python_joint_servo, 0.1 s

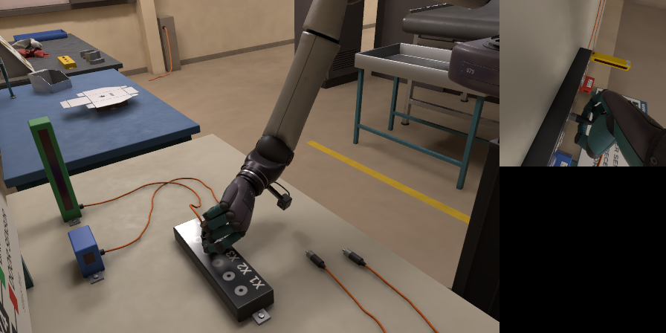R joints 23 83 9 72 -62 -50 -54, 734 -71 56, 88 -16 -44, 20 98 4, 3, tips 17 34 106, 19 58 108, 7 45 62, -10 44 55, -22 42 50. Torso joints 866. Base. Camera 849 473 501, -33 -81 -48, -91 41 -6
arm.servo_j([0.408, 1.453, 0.151, 1.260, -1.087, -0.878, -0.940])
arm.gripper.move(0.003)
arm.move_thumb(0.017, 0.034, 0.106)
arm.move_index(0.019, 0.058, 0.108)
arm.move_middle(0.007, 0.045, 0.062)
arm.move_ring(-0.010, 0.044, 0.055)
arm.move_little(-0.022, 0.042, 0.050)
torso.move(0.866)
base.move(0.000, 0.000, 0.000)

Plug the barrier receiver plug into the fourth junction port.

arm.servo_j([0.408, 1.454, 0.150, 1.258, -1.089, -0.876, -0.937])
arm.gripper.move(0.008)
arm.move_thumb(0.017, 0.030, 0.107)
arm.move_index(0.018, 0.062, 0.108)
arm.move_middle(0.007, 0.046, 0.062)
arm.move_ring(-0.011, 0.043, 0.056)
